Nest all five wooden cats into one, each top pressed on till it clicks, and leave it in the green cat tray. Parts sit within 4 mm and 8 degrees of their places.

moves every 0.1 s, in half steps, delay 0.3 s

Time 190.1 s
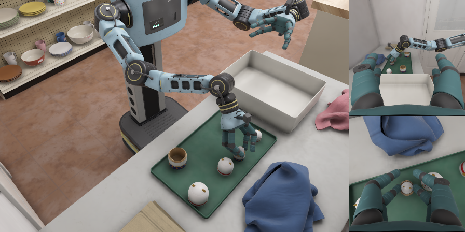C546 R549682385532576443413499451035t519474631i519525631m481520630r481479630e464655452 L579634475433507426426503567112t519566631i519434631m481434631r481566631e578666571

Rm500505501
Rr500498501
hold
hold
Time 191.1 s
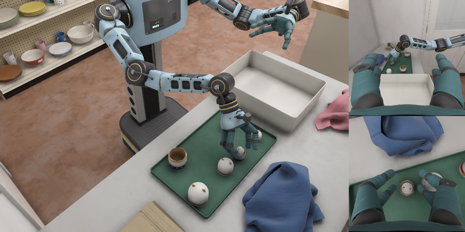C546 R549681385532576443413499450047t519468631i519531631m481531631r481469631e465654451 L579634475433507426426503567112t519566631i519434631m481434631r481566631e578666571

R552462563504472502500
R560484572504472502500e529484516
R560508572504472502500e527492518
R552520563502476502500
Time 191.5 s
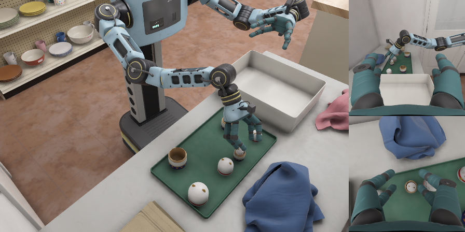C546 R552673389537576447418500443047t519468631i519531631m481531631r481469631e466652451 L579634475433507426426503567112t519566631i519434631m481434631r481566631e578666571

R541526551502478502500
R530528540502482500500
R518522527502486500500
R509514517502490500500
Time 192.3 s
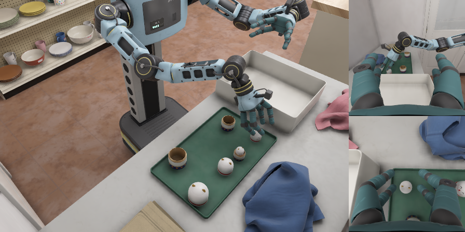C546 R567677406546579459434499425047t519468631i519531631m481531631r481469631e472651456 L580634475433507426426503567112t519566631i519434631m481434631r481566631e578666571

hold
R498502500
R498506498
R498514498
R498522500
R496532502
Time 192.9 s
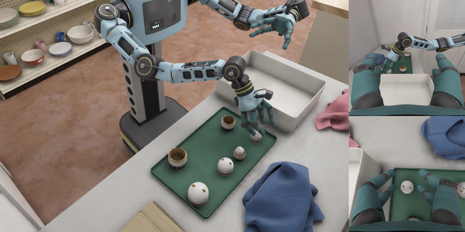C546 R568678406547579460435500424047t519468631i519531631m481531631r481469631e472652456 L580634475433507426426503567112t519566631i519434631m481434631r481566631e578666571

R496538502
R496538500
R496532500
R496524502
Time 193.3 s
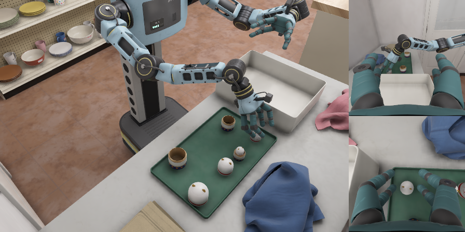C546 R568682406547579460435500424047t519468631i519531631m481531631r481469631e472653457 L580634475433507426426503567112t519566631i519434631m481434631r481566631e578666571

R498516502
hold
hold
hold
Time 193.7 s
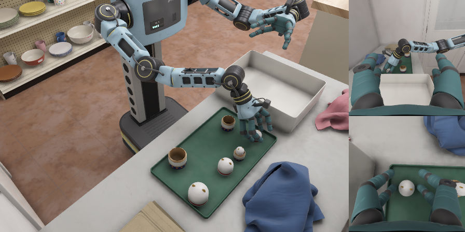C546 R568687406547579460435500424047t519468631i519531631m481531631r481469631e472655457 L580634475433507426426503567112t519566631i519434631m481434631r481566631e578666571

hold
Rt500510500i500490500m500495500r500510500
hold
Rt500505500i500495500r500505500
Rt500504500i500496500m500495500r500504500
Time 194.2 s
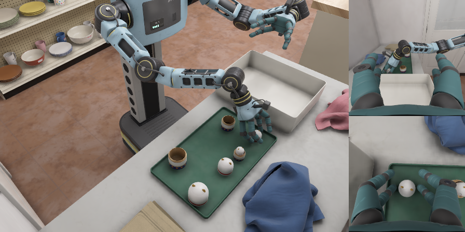C546 R568688406547579460435500424044t519470631i519530631m481530631r481470631e472655457 L580634475433507426426503567112t519566631i519434631m481434631r481566631e578666571

Rt500501500i500499500m500499500r500502500
Rt500506498i500492498m500493498r500508498
Rt500510497i500486496m500486496r500516495
Rt500512496i500482494m500481494r500520493
R496496502t500507497i500488495m500483495r500517494
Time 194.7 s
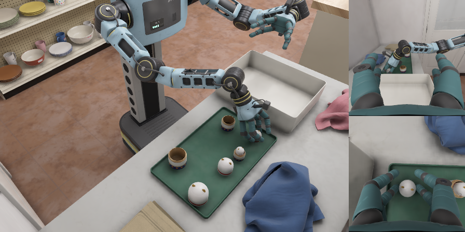C546 R568688406547579460435500424028t519478631i519523631m481527631r481476631e472655457 L580634475433507426426503567112t519566631i519434631m481434631r481566631e578666571

R496488502t500492502i500509503m500495500r500501500
R494474500i500514505m500494501
R492458498m500493501
R483442489m500492500r500503500
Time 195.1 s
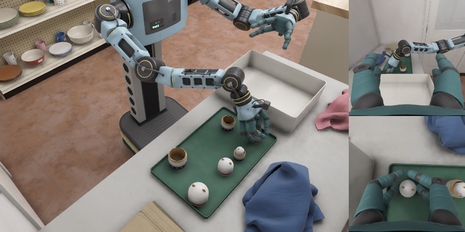C546 R568688406547579460435500424002t519489627i519508626m481526631r481478631e472655457 L580634475433507426426503567112t519566631i519434631m481434631r481566631e578666571

R469430476m500492499r500504500
R452426461m500492498
R437432446r500507499e466476464
R431448442m500492498
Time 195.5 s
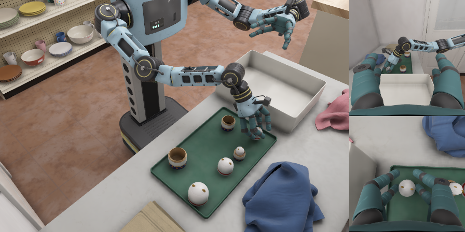C546 R567681405547579460435500424026t519478631i519521631m481524632r481475632e471653455 L580634475433507426426503567112t519566631i519434631m481434631r481566631e578666571

R432470440r500509498
R439490448m500492498r500510498
R450508459m500492497
R466518472r500511497
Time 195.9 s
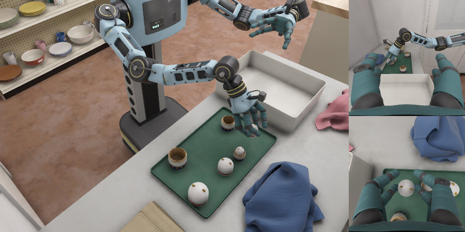C546 R557671396547579460435500424027t519478631i519521631m481523632r481474632e465651450 L579634475433507426426503567112t519566631i519434631m481434631r481566631e578666571

R477520483m500491497r500512497
R487514491m500491497
R492508498m500490497r500512497
Rr500513496
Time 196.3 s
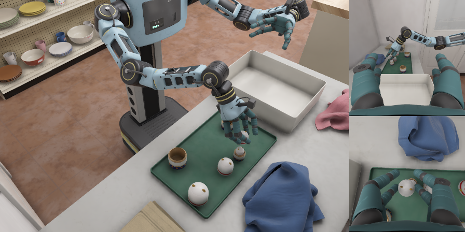C546 R550671390547579460435500424027t519478631i519521631m481523632r481475632e461652448 L579634475433507426426503567112t519566631i519434631m481434631r481566631e578666571

Rm500489497
Rr500514496
Rm500488496
Rm500487496r500514496
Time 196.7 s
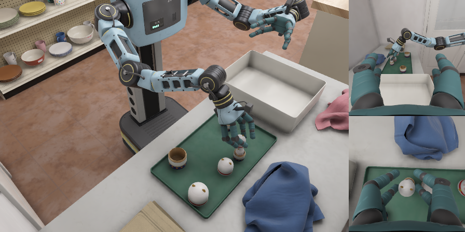C546 R549673388547579460435500424027t519478631i519521631m481524632r481476632e460653448 L579634475433507426426503567112t519566631i519434631m481434631r481566631e578666571

R500498498
R502500492m500486496r500515496
R505508486r500515495
R505516484r500516495
R505524488m500485496
R500528494m500484495r500516495
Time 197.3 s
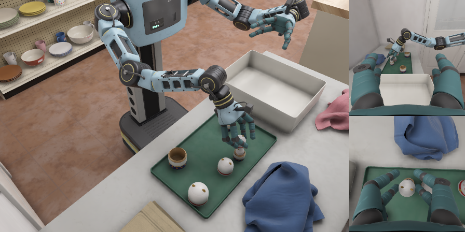C546 R549674388547579460435500424027t519478631i519521631m481524631r481476632e461652448 L579634475433507426426503567112t519566631i519434631m481434631r481566631e578666571

R500526500
R498522500m500483495r500517495
R498516502
R498510502m500482494r500518494
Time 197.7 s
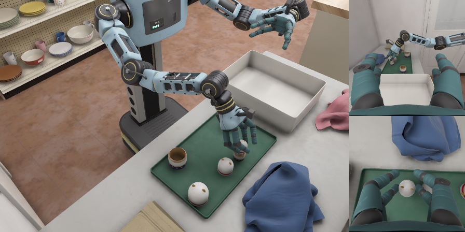C546 R550678386547579460435500424027t519478631i519521631m481524631r481477631e462652449 L579634475433507426426503567112t519566631i519434631m481434631r481566631e578666571

R496506502
Rm500481494
Rr500519494
hold
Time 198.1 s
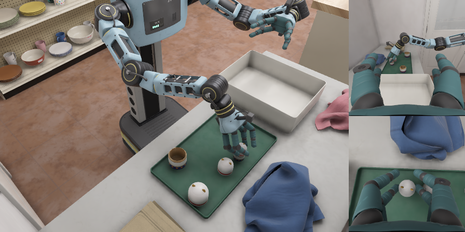C546 R550680386547579460435500424027t519478631i519521631m481524631r481477631e462653449 L579634475433507426426503567112t519566631i519434631m481434631r481566631e578666571

Rm500480494
Rm500480493r500520493
Rt500501500i500496499m500491497r500509497
R498500502t500507498i500487496m500485495r500515495
R498502502t500514496i500478491m500476491r500524491
R498506502t500517493i500474487m500469486r500531486
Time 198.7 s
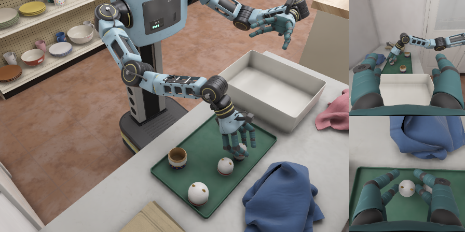C546 R550681386547579460435500424027t519478631i519521631m481524631r481477631e461654449 L579634475433507426426503567112t519566631i519434631m481434631r481566631e578666571

R498508502t500511496i500483492m500471488r500529488
R498508502t500491504i500516506m500495500r500504500
R498510500i500517507m500494500r500505500
R498510500m500493500r500506500
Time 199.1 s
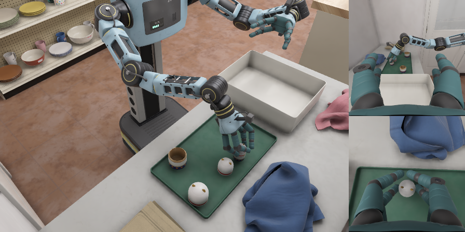C546 R550681386547579460435500424000t519491627i519502624m481523631r481477631e461654449 L579634475433507426426503567112t519566631i519434631m481434631r481566631e578666571

R498508500m500491499r500508499
Rr500509498
Rt500499500m500490498r500510498
Rm500489498r500511498
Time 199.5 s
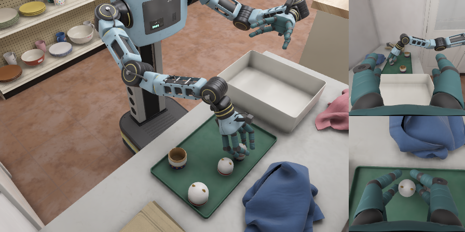C546 R550682386547579460435500424019t519482631i519517630m481524632r481476632e462654449 L579634475433507426426503567112t519566631i519434631m481434631r481566631e578666571

Rm500488497r500512497
Rm500487497r500513497
Rt500495500i500506500m500492497r500508497
R498494500
R498484502
R498466508i500502500m500492497r500508497
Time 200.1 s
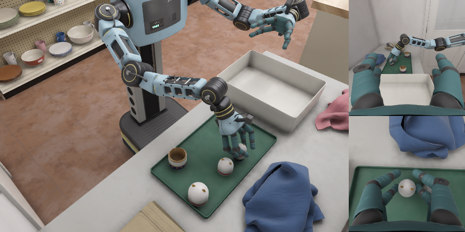C546 R550682386547579460435500424022t519481631i519519631m481524632r481476632e462654449 L579634475433507426426503567112t519566631i519434631m481434631r481566631e578666571

R495448518
R491438544
R490438570
R486448593e474520496
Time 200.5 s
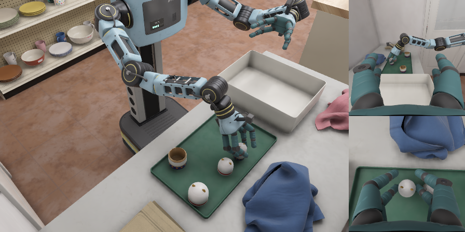C546 R550680386547579460435500424032t519476631i519524631m481524631r481476631e461653449 L580634475433507426426503567112t519566631i519434631m481434631r481566631e578666571

R484462605
R483478607
R484492599
R487502583
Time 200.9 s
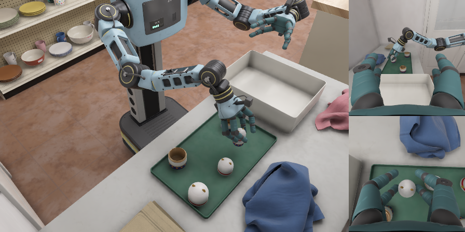C546 R549670397547578459435500424032t519476631i519524631m481524631r481476631e457657448 L579634475433507426426503567112t519566631i519434631m481434631r481566631e578666571

R490510566
R493512546m500491497
R494512530
hold
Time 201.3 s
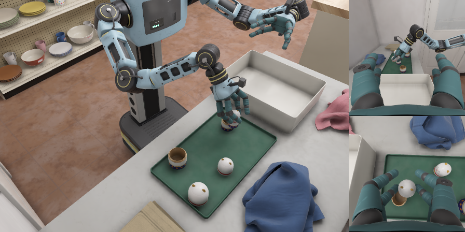C546 R547669413547578459435499424032t519476631i519524631m481524631r481476631e454662450 L579634475433507426426503567112t519566631i519434631m481434631r481566631e578666571

hold
R498500504m500492498
hold
hold
